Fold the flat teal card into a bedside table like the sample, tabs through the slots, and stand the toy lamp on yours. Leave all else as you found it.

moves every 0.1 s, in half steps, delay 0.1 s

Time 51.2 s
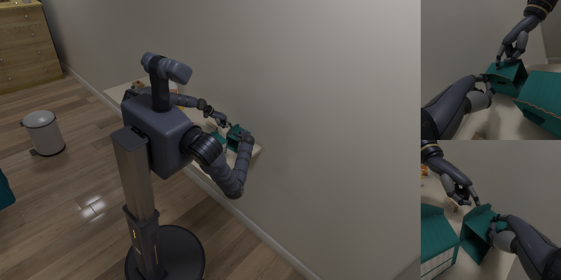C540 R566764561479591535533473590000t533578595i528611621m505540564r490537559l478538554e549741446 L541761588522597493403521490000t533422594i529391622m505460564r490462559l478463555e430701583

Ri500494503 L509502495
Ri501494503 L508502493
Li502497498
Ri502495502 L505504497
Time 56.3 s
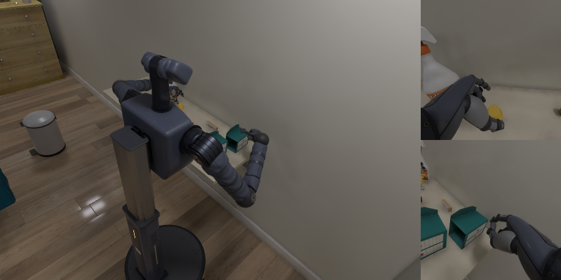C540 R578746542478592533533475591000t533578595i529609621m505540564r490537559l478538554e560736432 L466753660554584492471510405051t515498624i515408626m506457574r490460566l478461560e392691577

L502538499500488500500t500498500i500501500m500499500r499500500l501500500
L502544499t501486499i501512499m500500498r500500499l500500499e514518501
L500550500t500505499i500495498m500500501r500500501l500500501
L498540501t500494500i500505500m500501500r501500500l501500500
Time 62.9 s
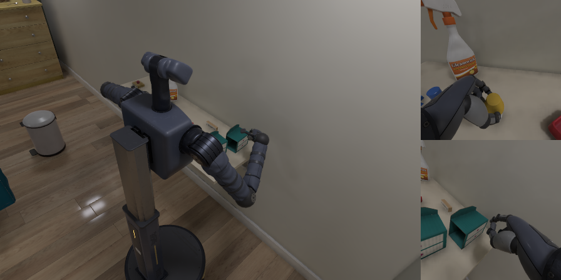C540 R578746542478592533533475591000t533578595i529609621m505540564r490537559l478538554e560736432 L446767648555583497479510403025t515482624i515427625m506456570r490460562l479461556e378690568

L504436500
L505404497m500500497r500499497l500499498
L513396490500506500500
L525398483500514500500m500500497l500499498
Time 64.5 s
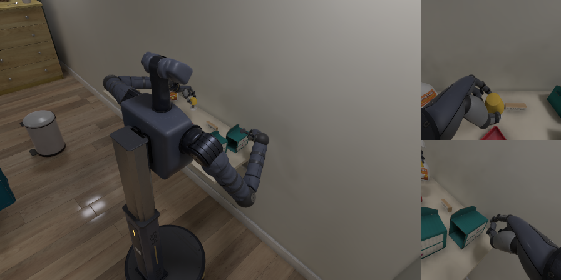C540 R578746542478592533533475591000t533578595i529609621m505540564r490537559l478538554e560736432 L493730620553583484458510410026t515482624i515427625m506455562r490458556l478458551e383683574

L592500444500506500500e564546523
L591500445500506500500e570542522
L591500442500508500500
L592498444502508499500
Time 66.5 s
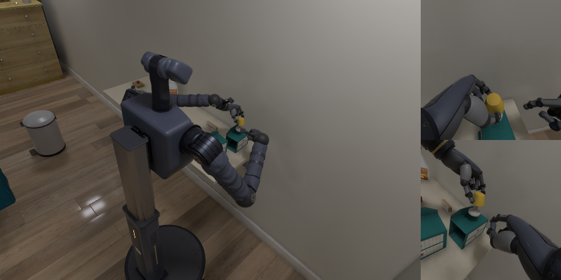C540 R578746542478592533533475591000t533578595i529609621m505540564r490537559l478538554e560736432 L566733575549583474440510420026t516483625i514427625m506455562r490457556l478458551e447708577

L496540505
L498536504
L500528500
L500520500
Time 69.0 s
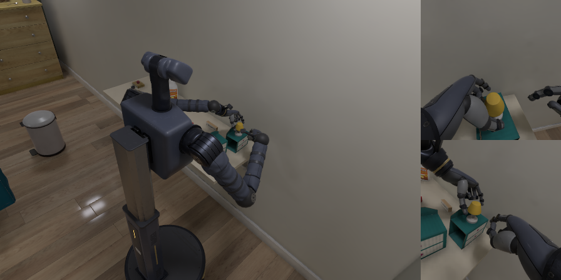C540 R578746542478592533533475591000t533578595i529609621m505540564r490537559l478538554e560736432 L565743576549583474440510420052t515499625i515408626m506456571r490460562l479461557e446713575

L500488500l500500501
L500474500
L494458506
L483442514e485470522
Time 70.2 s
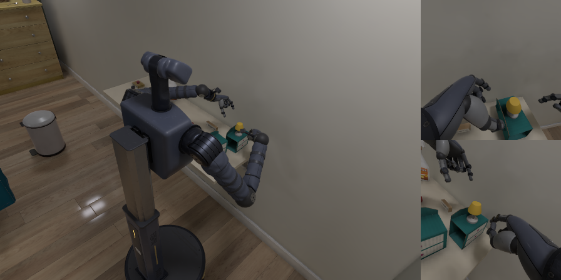C540 R578746542478592533533475591000t533578595i529609621m505540564r490537559l478538554e560736432 L547724585549583474440511420052t515499625i515408626m506457574r490460566l478461559e429702582

hold
hold
hold
hold
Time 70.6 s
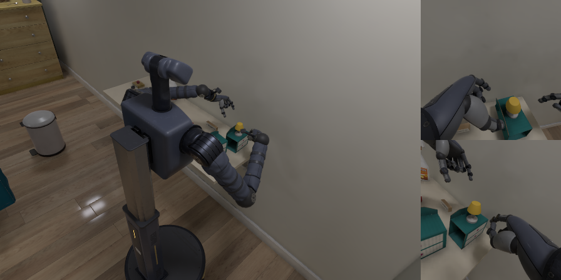C540 R578746542478592533533475591000t533578595i529609621m505540564r490537559l478538554e560736432 L548724584549583474440510420052t515499625i515408626m506457574r490460566l478461559e430702582

hold
hold
hold
hold
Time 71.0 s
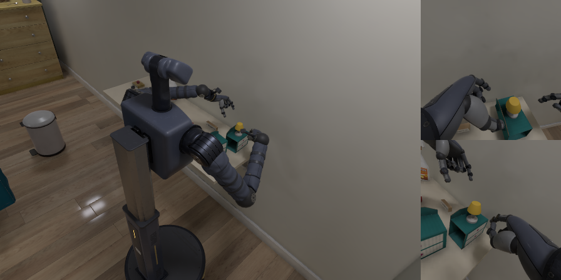C540 R578746542478592533533475591000t533578595i529609621m505540564r490537559l478538554e560736432 L548724584549583474440510420052t515499625i515408626m506457574r490460566l478461559e430702582

hold
hold
hold
hold
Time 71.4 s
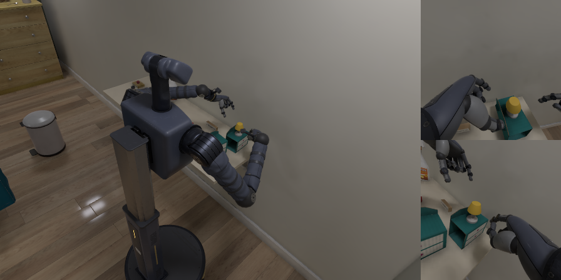C540 R578746542478592533533475591000t533578595i529609621m505540564r490537559l478538554e560736432 L548724584549583474440510420052t515499625i515408626m506457574r490460566l478461559e430702582

hold
hold
hold
hold
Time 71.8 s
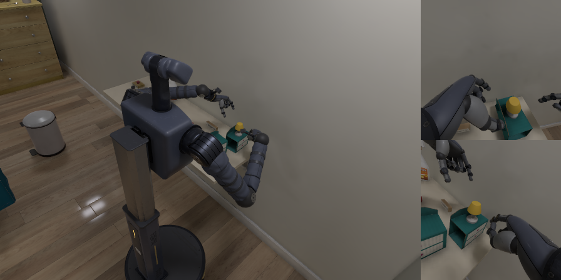C540 R578746542478592533533475591000t533578595i529609621m505540564r490537559l478538554e560736432 L548724584549583474440510420052t515499625i515408626m506457574r490460566l478461559e430702582

done
